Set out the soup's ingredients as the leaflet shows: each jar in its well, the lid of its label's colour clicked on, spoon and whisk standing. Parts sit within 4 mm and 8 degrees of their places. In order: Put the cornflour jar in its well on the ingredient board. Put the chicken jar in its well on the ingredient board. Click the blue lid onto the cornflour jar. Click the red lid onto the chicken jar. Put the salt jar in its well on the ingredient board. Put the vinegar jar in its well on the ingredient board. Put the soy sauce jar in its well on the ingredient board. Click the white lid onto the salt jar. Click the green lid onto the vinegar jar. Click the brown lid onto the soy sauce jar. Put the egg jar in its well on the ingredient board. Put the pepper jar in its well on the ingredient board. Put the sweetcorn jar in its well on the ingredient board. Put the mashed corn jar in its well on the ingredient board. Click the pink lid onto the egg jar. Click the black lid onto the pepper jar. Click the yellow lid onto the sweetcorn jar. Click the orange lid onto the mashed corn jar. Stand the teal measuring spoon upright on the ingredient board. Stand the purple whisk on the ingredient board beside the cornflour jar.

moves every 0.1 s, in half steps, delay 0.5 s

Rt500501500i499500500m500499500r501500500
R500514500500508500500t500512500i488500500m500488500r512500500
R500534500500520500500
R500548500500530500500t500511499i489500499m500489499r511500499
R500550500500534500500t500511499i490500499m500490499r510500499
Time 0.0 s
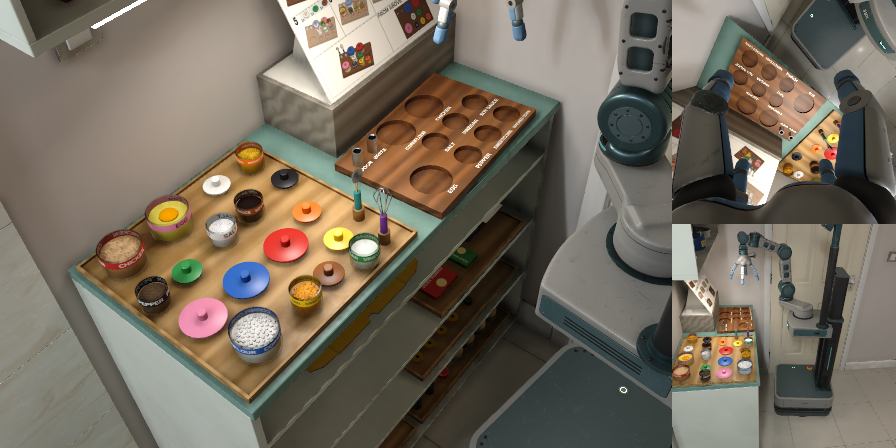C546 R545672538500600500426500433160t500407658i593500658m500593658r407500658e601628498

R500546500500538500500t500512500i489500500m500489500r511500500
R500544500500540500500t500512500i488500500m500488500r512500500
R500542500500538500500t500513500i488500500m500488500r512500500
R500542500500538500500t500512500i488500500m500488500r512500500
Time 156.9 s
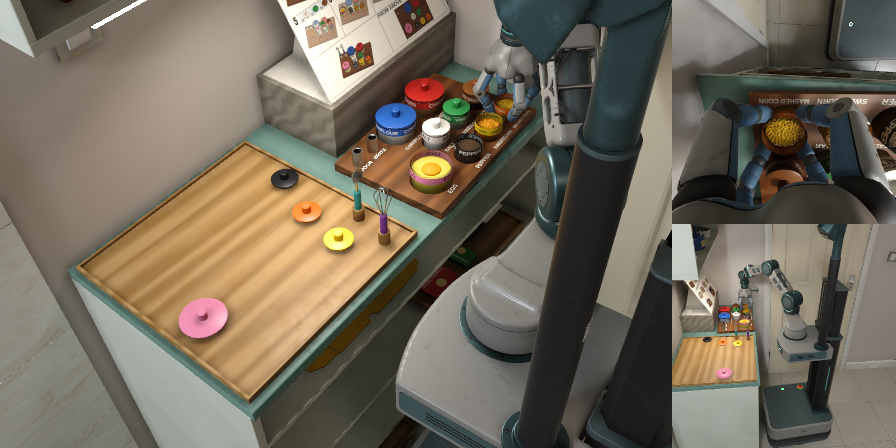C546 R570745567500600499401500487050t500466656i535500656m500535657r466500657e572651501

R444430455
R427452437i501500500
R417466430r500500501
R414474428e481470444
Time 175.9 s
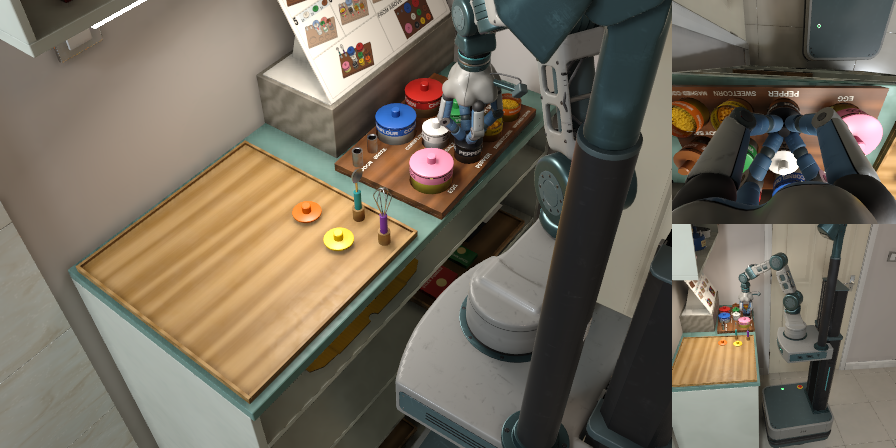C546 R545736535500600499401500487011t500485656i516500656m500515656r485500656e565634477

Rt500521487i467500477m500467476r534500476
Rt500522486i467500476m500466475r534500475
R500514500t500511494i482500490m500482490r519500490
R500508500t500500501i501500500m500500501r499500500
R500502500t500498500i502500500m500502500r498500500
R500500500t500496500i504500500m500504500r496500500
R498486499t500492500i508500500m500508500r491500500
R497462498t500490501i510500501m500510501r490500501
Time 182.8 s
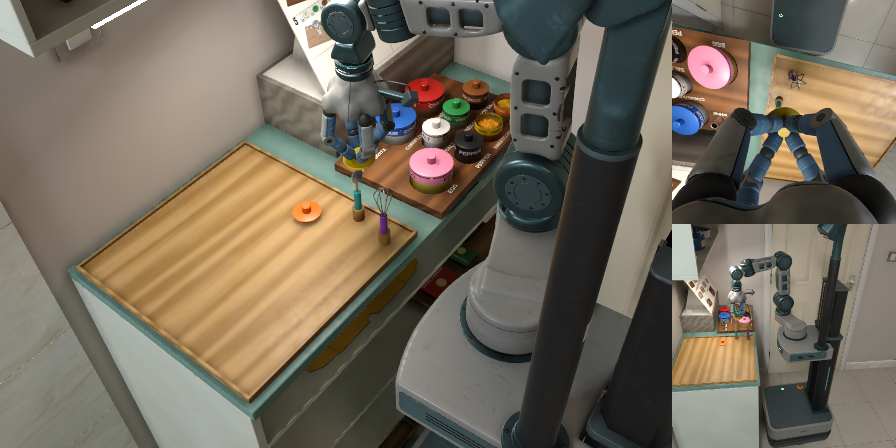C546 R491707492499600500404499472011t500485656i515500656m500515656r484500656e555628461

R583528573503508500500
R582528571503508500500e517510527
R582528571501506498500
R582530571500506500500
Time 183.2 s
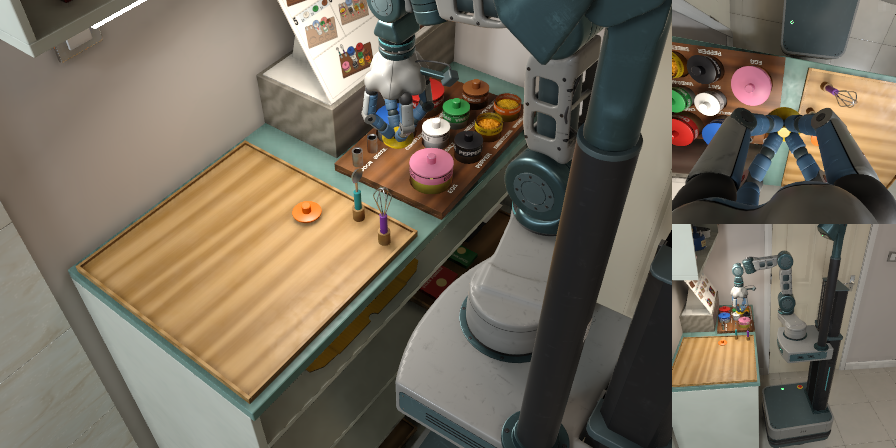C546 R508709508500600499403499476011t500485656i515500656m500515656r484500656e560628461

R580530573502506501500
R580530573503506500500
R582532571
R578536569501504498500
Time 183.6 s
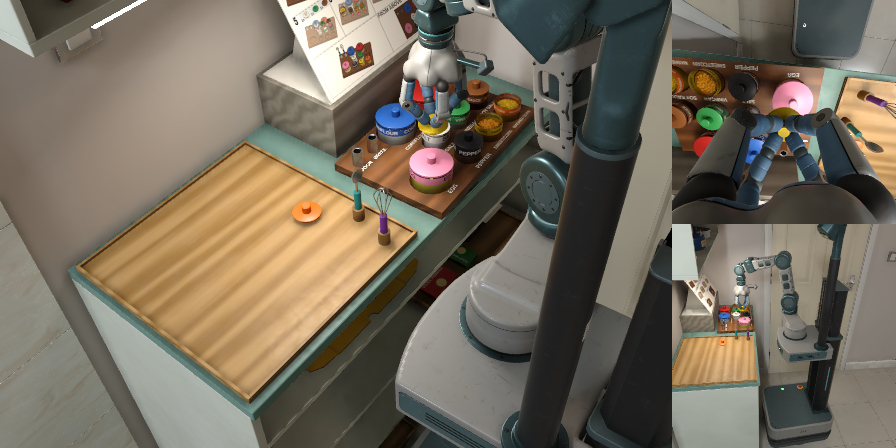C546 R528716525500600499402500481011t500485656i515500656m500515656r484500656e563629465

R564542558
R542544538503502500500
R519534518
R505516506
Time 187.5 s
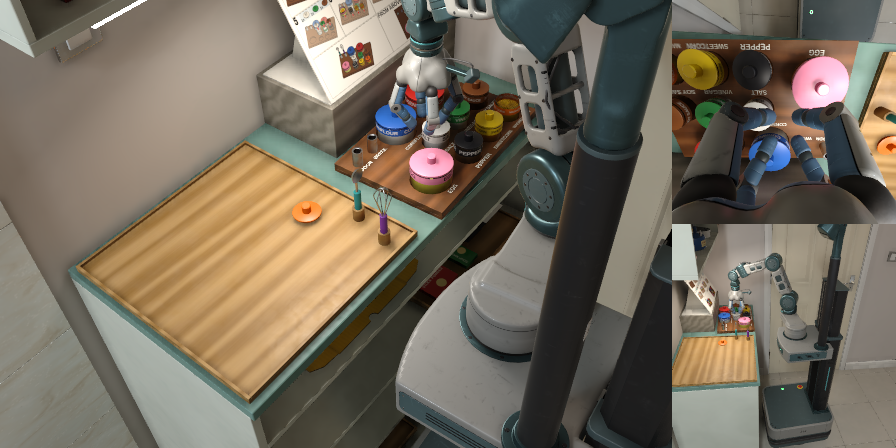C546 R521727535500600500401500487035t500472657i527500657m500527657r473500657e555634478

R398502446
R401504443e449512495
R406506439
R416512432
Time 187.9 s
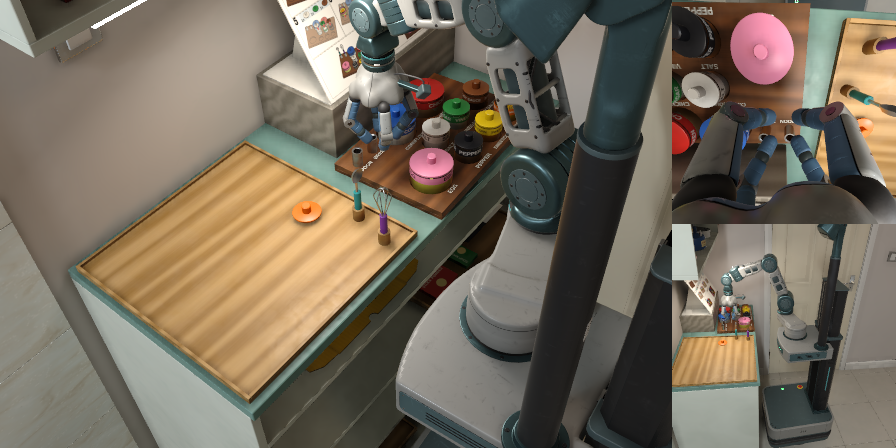C546 R498727526500600500401500487035t500472657i527500657m500527657r473500657e545634477

R426520429
R448530445
R473536468
R491526489
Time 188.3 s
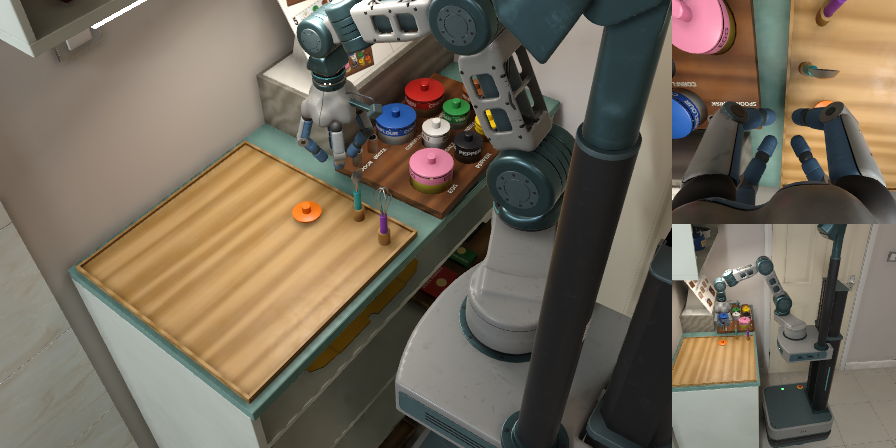C546 R477728514501600500401501487035t500472657i527500657m500527657r473500657e533635477

hold
R500500500
hold
hold
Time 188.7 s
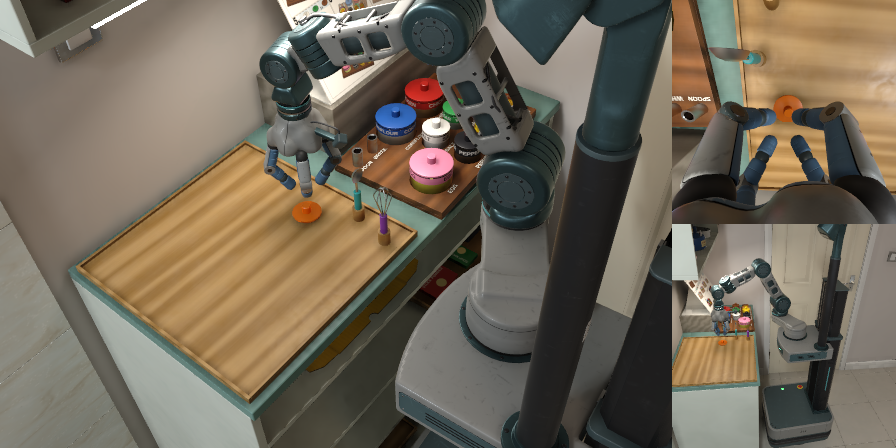C546 R464733501501600500401501487035t500472657i527500657m500527657r473500657e523636474

R502518501
R502534501
R502542501
R500538500
R501532498
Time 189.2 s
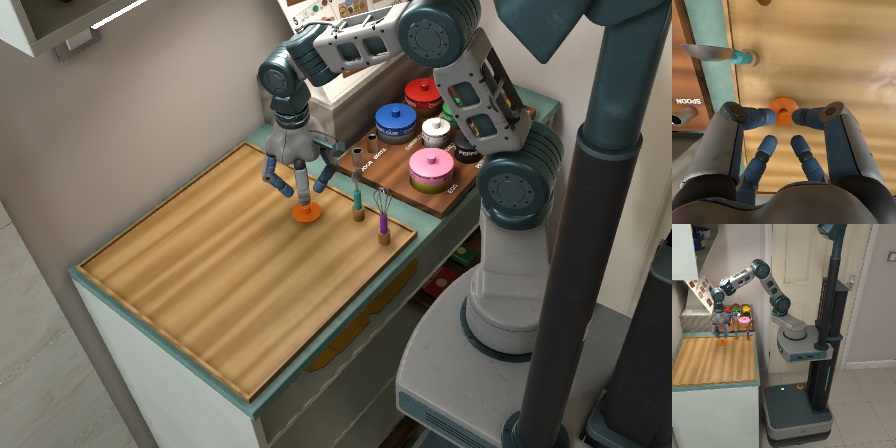C546 R463735500500600500401500487035t500472657i527500657m500527657r473500657e522637474

R500526500
R500514500
R500504500
hold
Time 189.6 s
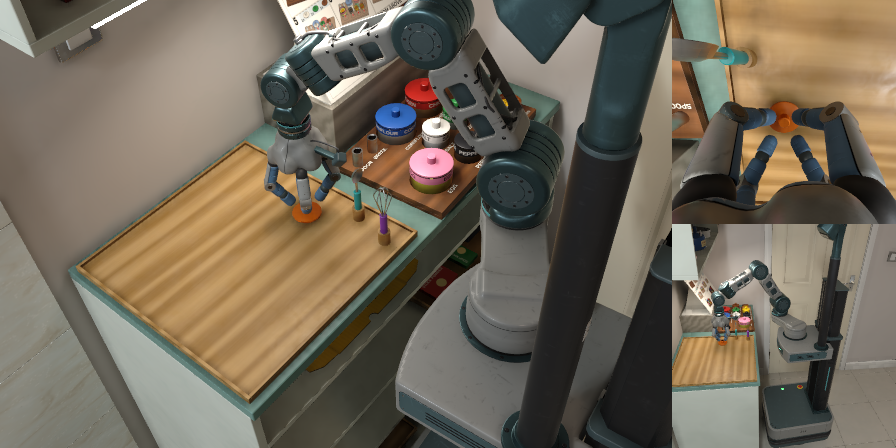C546 R463742501500600500401500487035t500472657i527500657m500527657r473500657e520639475

hold
hold
Rt500512500i489500500m500489500r510500500
hold
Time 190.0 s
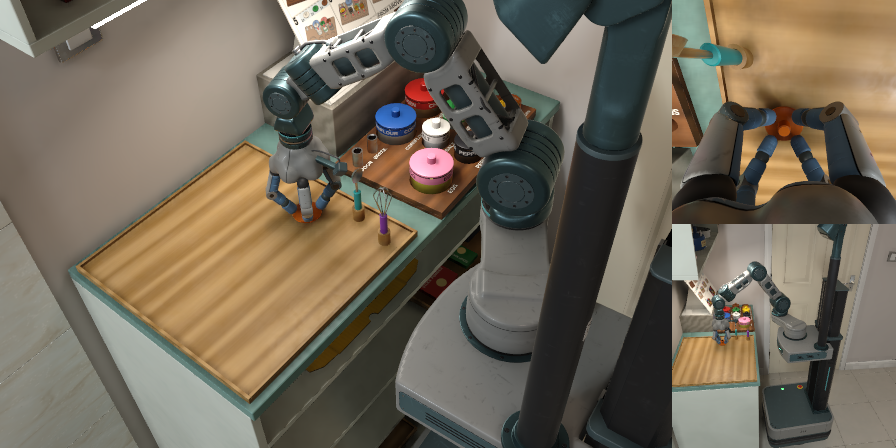C546 R463746501500600500401500487035t500472657i527500657m500527657r473500657e517640476

Rt500506500i494500500m500495500r505500500
Rt500507496i488500495m500489495r512500495
Rt500515492i477500488m500477488r523500488
Rt500520488i470500481m500470481r530500481
Rt500522487i468500477m500467477r532500478
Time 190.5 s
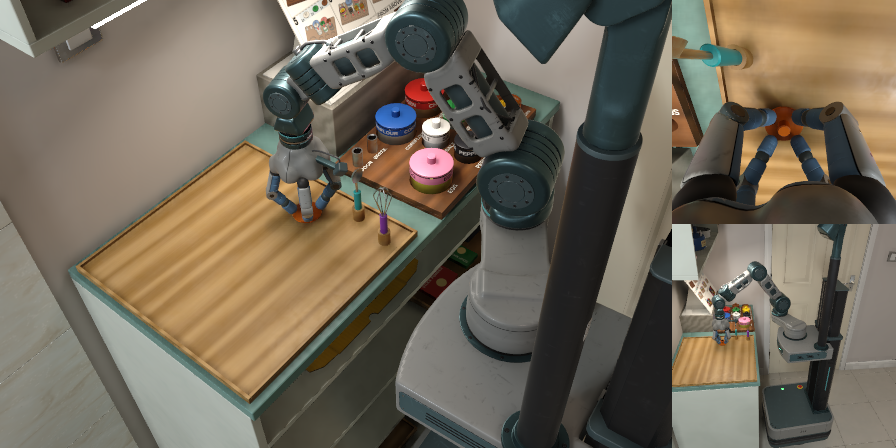C546 R463746501500600500401500487035t500473657i527500657m500527657r473500657e518640476

Rt500521488i469500478m500468478r531500479
R503488502t500520488
R510466510i470500479m500469479
R524448525r530500480
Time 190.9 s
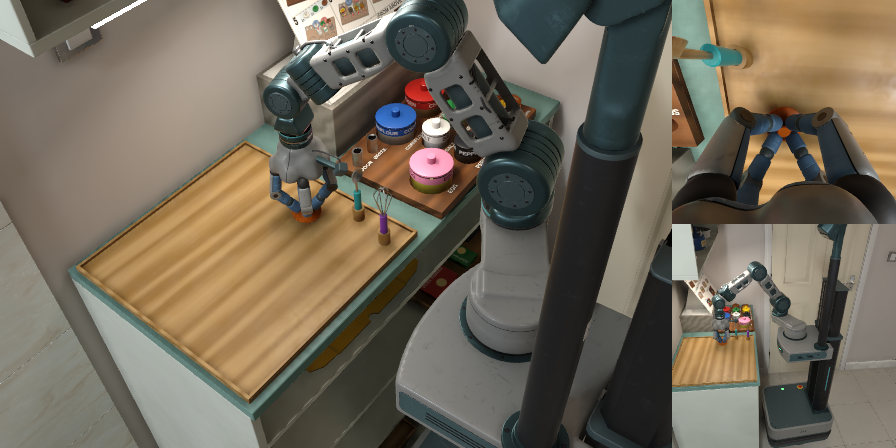C546 R463746501500600500401500487014t500484656i516500656m500517656r484500656e518640476

R543440543
R559444558
R568450566
R572460567t500519489i471500480m500470480r529500481
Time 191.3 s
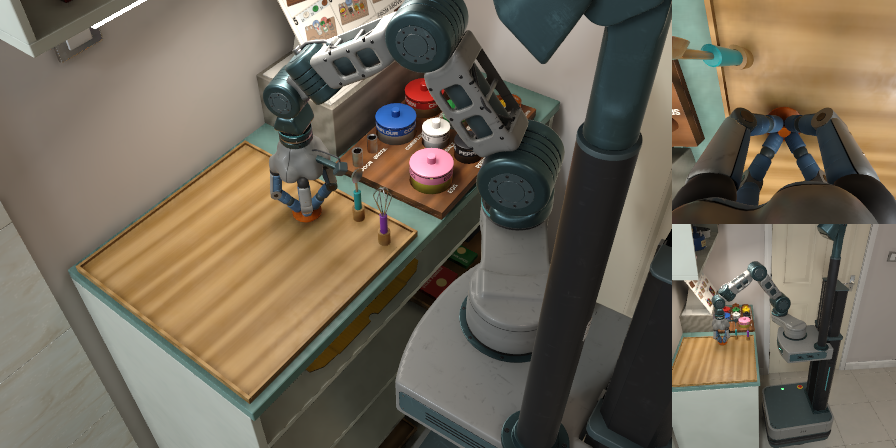C546 R463746501500600500401500487011t500485656i515500656m500515656r485500656e518640476

R579470565
R586476562
R588482559e550502509
R589486557
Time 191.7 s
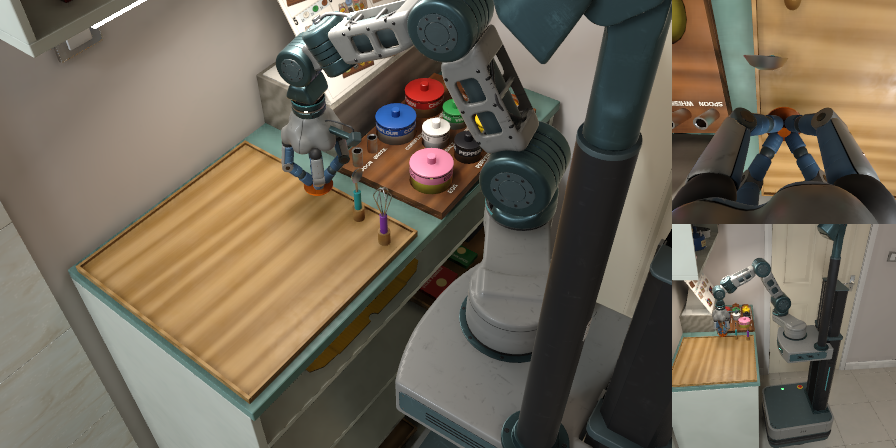C546 R472734509500600500401500487011t500485656i515500656m500515656r485500656e527636476

R593492555
R595494554
R594498551
R595498549
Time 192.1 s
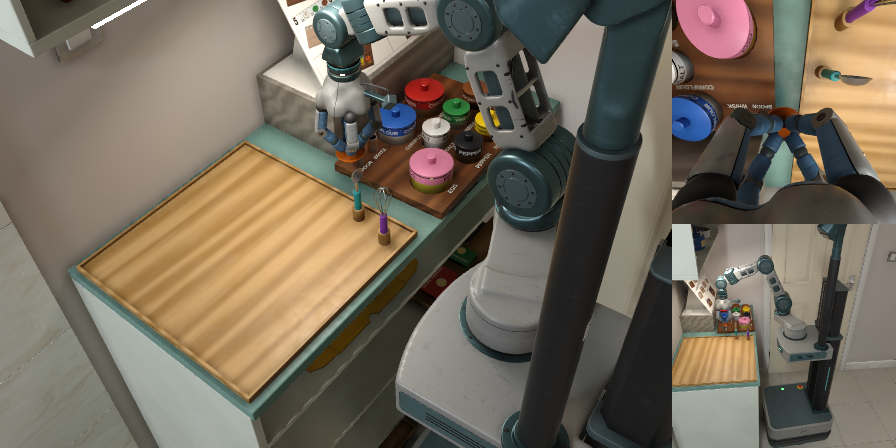C546 R486727521500600499401500486011t500485656i515500656m500515656r485500656e538634478

R595500549
R595500549
R595500549
R597500550
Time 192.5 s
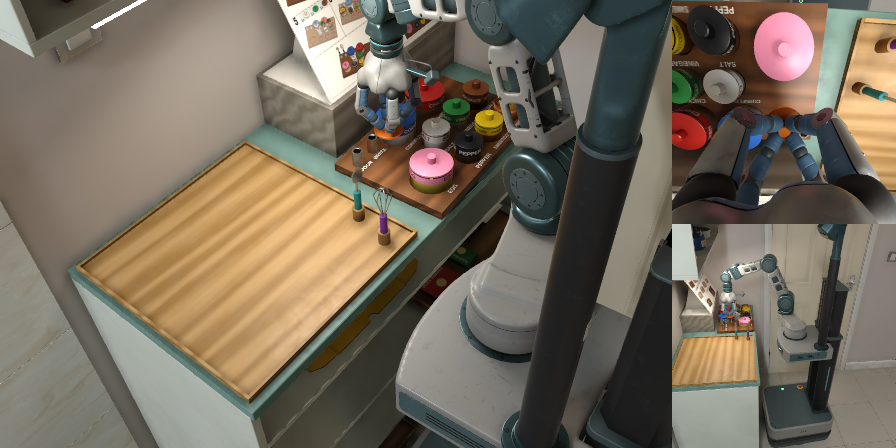C546 R505725533500600499401500486011t500485656i515500656m500515656r485500656e548635480

R597500550
R595500549e539522528
R595500549
R596508548
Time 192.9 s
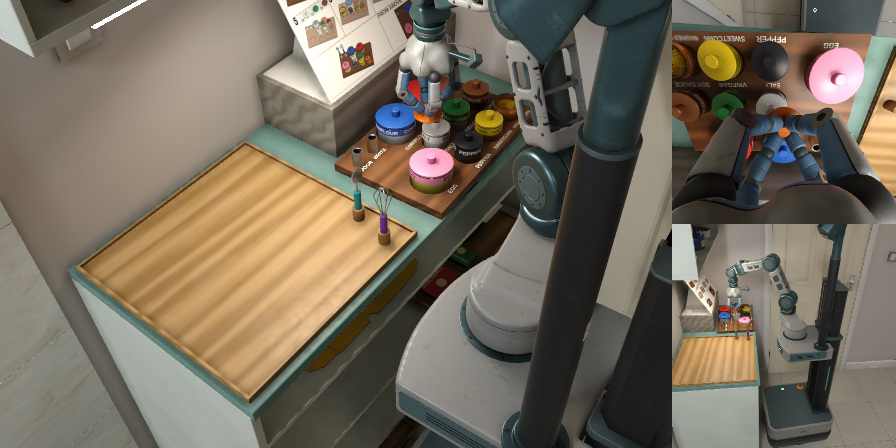C546 R528724545500600499401500486011t500485656i515500656m500515656r485500656e555636483

R590518546
R573530538
R547538524
R521532512
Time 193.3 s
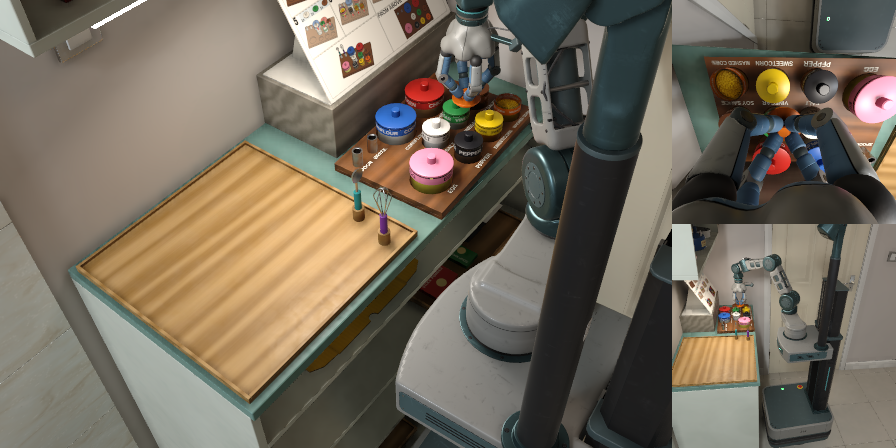C546 R546724554500600499401500486011t500485656i515500656m500515656r485500656e563639489

R506516505
hold
hold
hold
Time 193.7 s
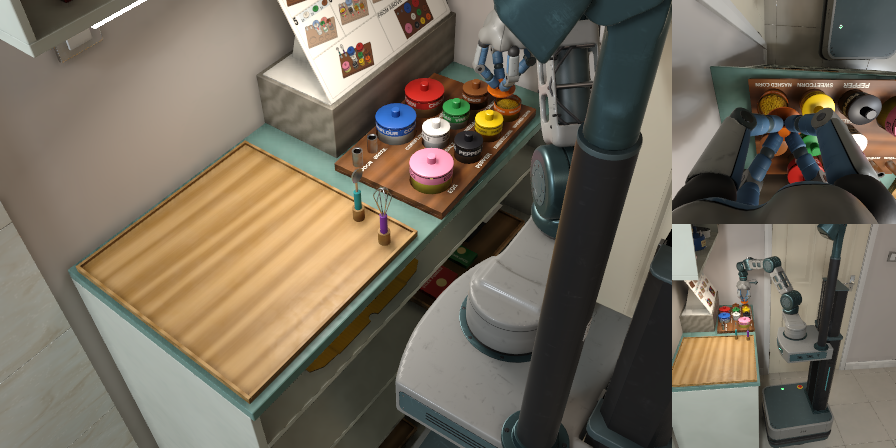C546 R567728565500600499401499486011t500485656i515500656m500515656r485500656e570645496

hold
hold
R498506499
R500512497
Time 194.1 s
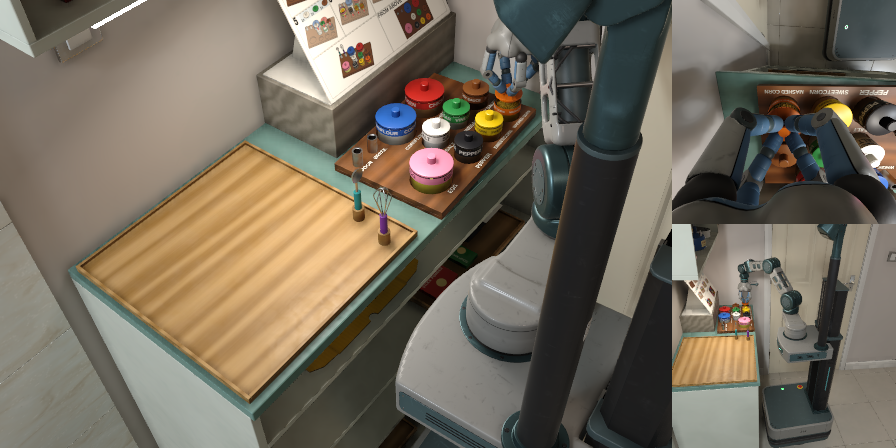C546 R570732567500600499401500486011t500485656i515500656m500515656r485500656e571647498

R500516497t500518489m500470479
R500516500
R499518502
R498518499
R498518499i470500480m500469479r530500480
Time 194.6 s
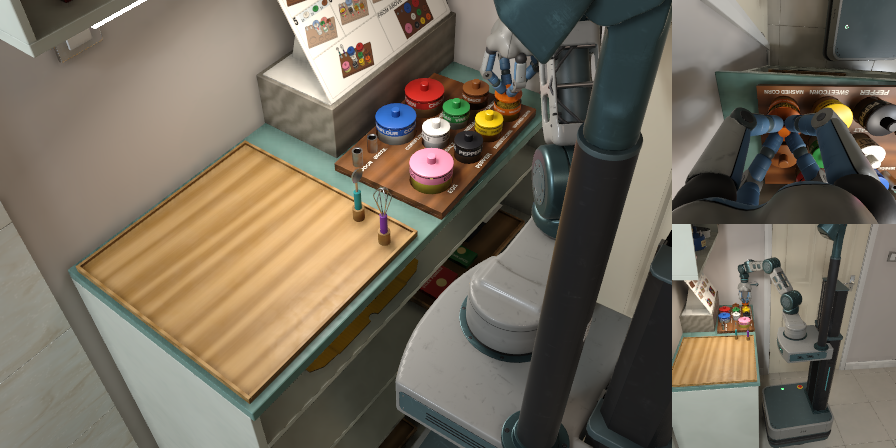C546 R569733567500600500401500487011t500485656i515500656m500515656r485500656e571647498

R500522500
R498520499t500520488i469500479r531500479
hold
Rt500521488i469500478m500468478
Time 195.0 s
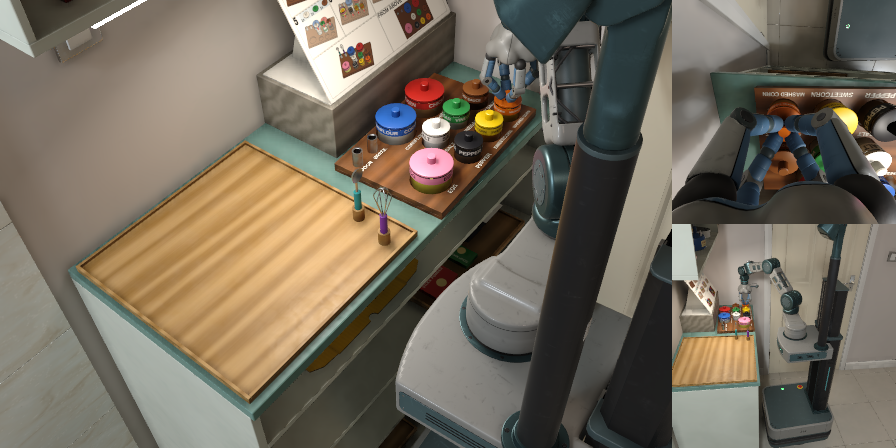C546 R570736567500600500401500487011t500485656i515500656m500515656r485500656e571647499

hold
hold
R498512499t500511494i483500490m500483490r517500490
R498506499t500500499i500500501m500501500r501500500
R498502499t500498500i502500500m500502500r498500500
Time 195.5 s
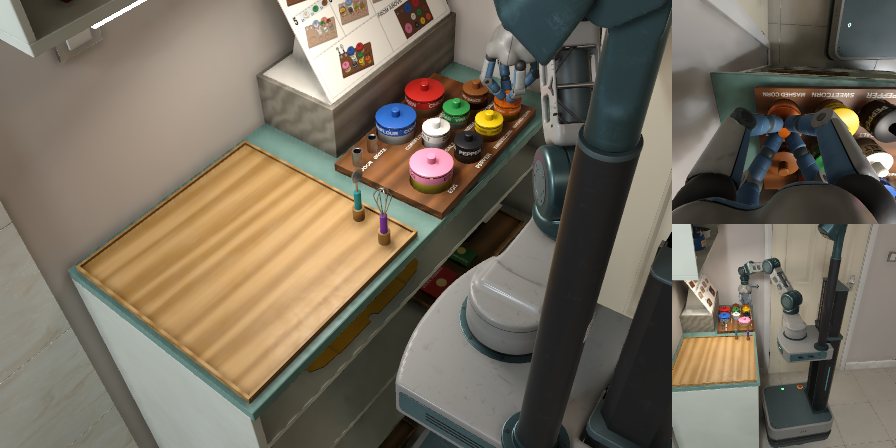C546 R570737567500600501401500487011t500485655i515500656m500515656r485500656e571647499

R498496499t500496500i504500500m500504500r496500500
R498478499t500490501i510500500m500510500r490500500
R494458495t500488501i512500501m500511501r488500501
R475456477500502500500t500492501i509500501r492500501
R452466458500504500500r496500501
R432476441500504500500
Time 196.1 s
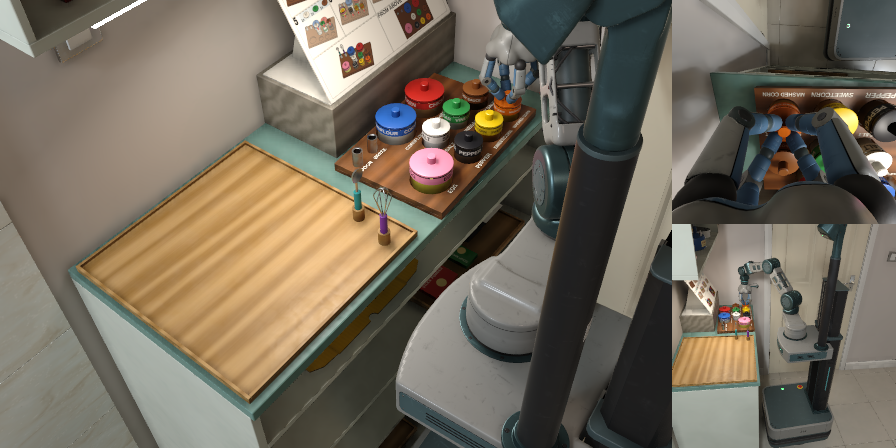C546 R570736567500600500401500487016t500483656i517500656m500517656r482500656e571647499

R420482433500506500500e481470447
R416484429497508500500
R417484427497508500500
R416484429499508502500
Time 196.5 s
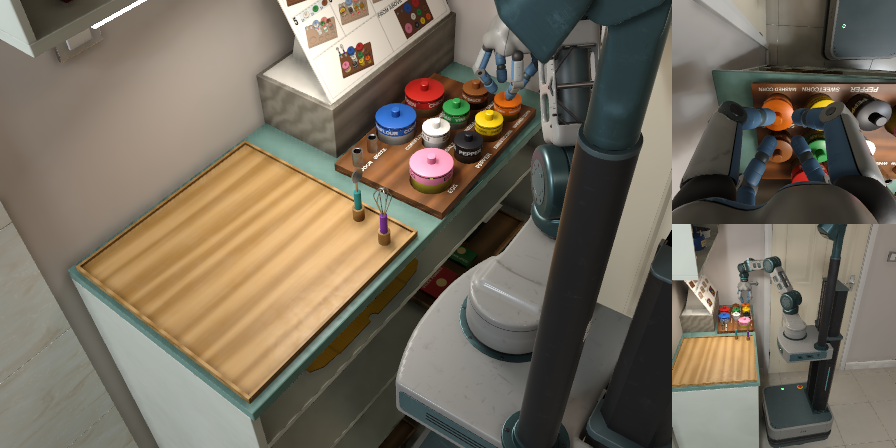C546 R566729564500600500401500487037t500472657i528500657m500528657r472500657e570644496

R414484428499508502500
R415484426497508500500
R416484429497510500500
R416484429499510502500
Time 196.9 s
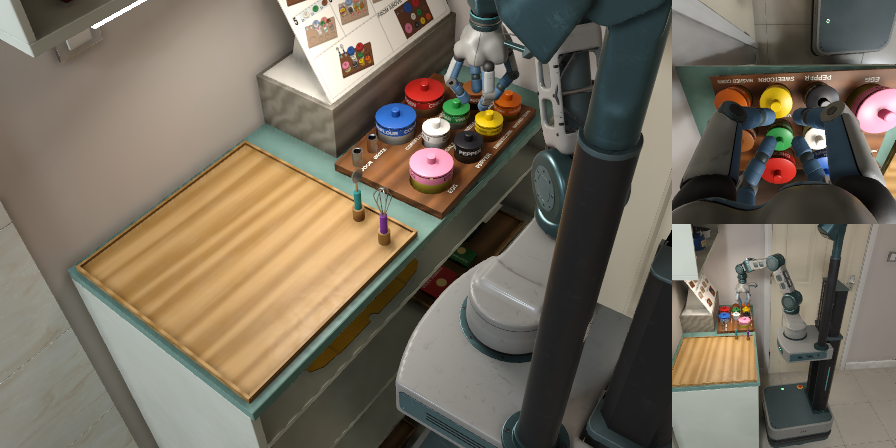C546 R550725549500600500400500492038t500471657i529500657m500529657r472500657e566637484

R416484429499510502500
R414484428497508500500
R414484428497508500500
R416484429498508499500
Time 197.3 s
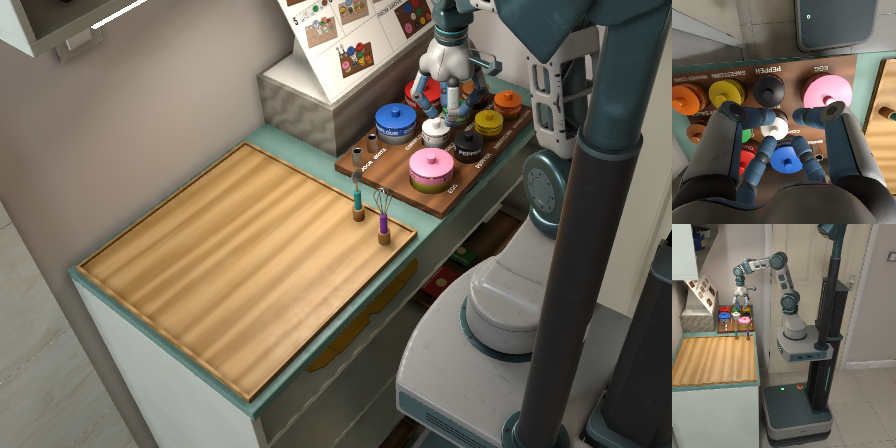C546 R532722534500600500400500499038t500471657i529500657m500529657r472500657e561632474

R417484427500508500500
R416486429499506502500
R420486433499506502500
R435494446
